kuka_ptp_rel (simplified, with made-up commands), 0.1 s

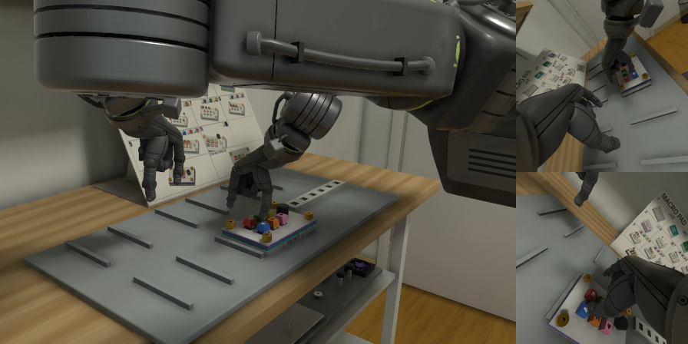R joints 101 -2 -114 111 57 -81 123, 409 95 69, 0 0 -100, 100 -2 0, 34, tips 13 14 104, 13 84 105, 5 36 63, -8 34 55, -18 33 50. L joints 115 72 -122 113 118 -50 -43, 447 243 139, 0 0 -100, -32 95 0, 41, tips 12 -3 104, 12 -76 105, 6 -36 62, -8 -33 56, -18 -33 50. Torso joints 669. Base. Camera -41 673 361, 58 -76 -30, -79 -61 3

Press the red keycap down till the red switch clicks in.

R: GRIP(30.2)
R: SET_thumb({thumb_x 0.0, thumb_y -6.8, thumb_z 0.0})
R: SET_index({index_x 0.0, index_y 6.0, index_z -2.0})
R: SET_middle({middle_x 1.0, middle_y 0.0, middle_z 1.0})
L: GRIP(40.5)
